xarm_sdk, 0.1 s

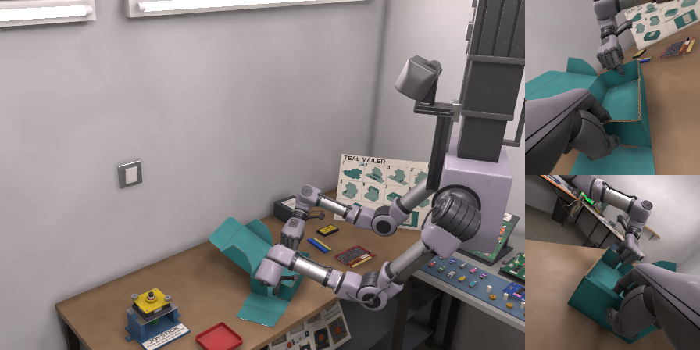R 561 -122 47, 3 23 -97, 7 97 23, 0, tips 15 43 119, 22 60 124, 5 45 62, -12 43 56, -28 40 51. L 560 97 31, -7 -22 -97, -42 89 -18, 0, tips 13 -40 123, 21 -48 125, 5 -45 63, -12 -43 56, -28 -40 50. Base. Camera 149 1513 1119, 29 -87 -40, -95 -32 2
right.set_servo_cartesian([561.4, -122.0, 47.5, 166.8, 0.5, 175.5])
right.set_gripper_position(0)
right.move_thumb(14.7, 43.0, 119.4)
right.move_index(21.6, 59.7, 124.1)
right.move_middle(5.0, 44.8, 61.8)
right.move_ring(-11.8, 42.9, 56.0)
right.move_little(-27.7, 40.0, 50.7)
left.set_servo_cartesian([560.2, 97.1, 31.1, -169.8, -9.1, -156.5])
left.set_gripper_position(0)
left.move_thumb(13.4, -39.6, 123.1)
left.move_index(20.5, -48.3, 124.9)
left.move_middle(5.0, -45.1, 62.8)
left.move_ring(-11.8, -43.4, 55.6)
left.move_little(-27.8, -40.3, 50.4)
base.move(0.0, 0.0, 0.0)

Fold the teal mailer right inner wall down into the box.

right.set_servo_cartesian([555.2, -118.5, 28.1, 174.0, -0.1, 176.0])
right.set_gripper_position(5)
right.move_thumb(17.6, 58.6, 113.2)
right.move_index(19.7, 34.6, 111.4)
right.move_middle(5.0, 44.6, 62.9)
right.move_ring(-11.6, 42.1, 56.6)
right.move_little(-27.5, 40.0, 50.6)
left.set_servo_cartesian([556.4, 98.3, 24.9, -170.1, -9.8, -156.7])
left.move_thumb(23.6, -66.2, 110.3)
left.move_index(18.5, -19.7, 108.0)
left.move_middle(5.0, -44.9, 63.3)
left.move_ring(-11.6, -42.7, 56.0)
left.move_little(-27.4, -39.7, 51.0)
base.move(0.1, 0.1, 0.0)
